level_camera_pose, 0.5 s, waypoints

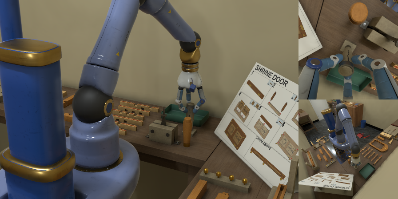R 152 620 1423, 3 100 1, -87 3 49, 24, tips 0 -21 146, 13 9 145, -21 10 146. Base. Camera 723, 0 38 92, 100 -1 0
R538655606503600501413503549024t500500500i500500500m500500500 B500500500

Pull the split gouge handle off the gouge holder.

R538656606504600501413503549009t500527485i482486488m530477477
